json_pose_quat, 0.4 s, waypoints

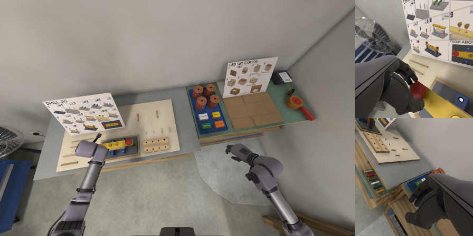R 311 -320 188, 0 0 -100, 82 57 0, 22, tips 15 29 124, 22 66 126, 5 65 125, -11 40 66, -27 38 60. L 365 533 152, 1 0 -100, -31 -95 0, 41, tips 15 -19 124, 23 -74 126, 5 -75 126, -11 -40 66, -27 -38 59. Base. Head 0 66. Camera 220 0 928, 41 0 -91, 0 -100 0
{"right": {"position": [0.311, -0.320, 0.188], "rotation": [0.001, 0.462, 0.887, -0.001], "gripper": 0.022, "thumb": [0.015, 0.029, 0.124], "index": [0.022, 0.066, 0.126], "middle": [0.005, 0.065, 0.125], "ring": [-0.011, 0.040, 0.066], "little": [-0.027, 0.038, 0.060]}, "left": {"position": [0.365, 0.533, 0.152], "rotation": [0.000, 0.988, -0.155, 0.003], "gripper": 0.041, "thumb": [0.015, -0.019, 0.124], "index": [0.023, -0.074, 0.126], "middle": [0.005, -0.075, 0.126], "ring": [-0.011, -0.040, 0.066], "little": [-0.027, -0.038, 0.059]}, "base": [0.000, 0.000, 0.000], "head": [0.000, 1.149]}

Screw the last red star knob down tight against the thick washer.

{"right": {"position": [0.310, -0.320, 0.188], "rotation": [0.000, 0.462, 0.887, -0.001], "gripper": 0.021, "index": [0.023, 0.067, 0.125], "little": [-0.027, 0.037, 0.059]}, "left": {"position": [0.364, 0.533, 0.152], "rotation": [0.001, 0.992, -0.129, -0.001], "gripper": 0.031, "index": [0.022, -0.065, 0.126], "middle": [0.005, -0.067, 0.126]}}
